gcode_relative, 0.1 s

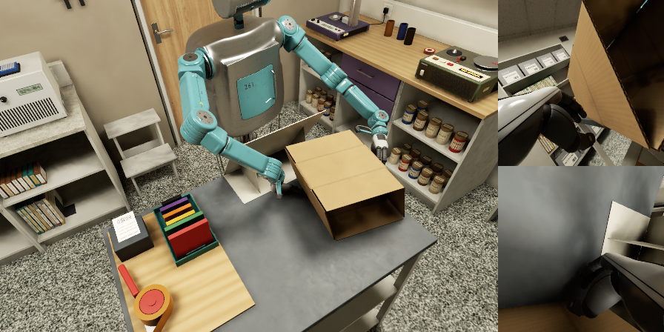R 474 -139 42, 39 70 -59, -74 -15 -66, 31, tips 15 24 124, 22 70 125, 4 70 126. L 617 209 41, 35 -49 -80, -60 54 -59, 31, tips 15 -24 124, 21 -70 125, 4 -70 125. Base. Camera 1026 -752 972, -58 43 -69, 65 76 -7

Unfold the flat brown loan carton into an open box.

T1 G91 G1 X1.1 Y1.9 Z0.1 A0.0 B0.0 C0.0 S32.0
T2 G91 G1 X-0.9 Y-2.4 Z0.1
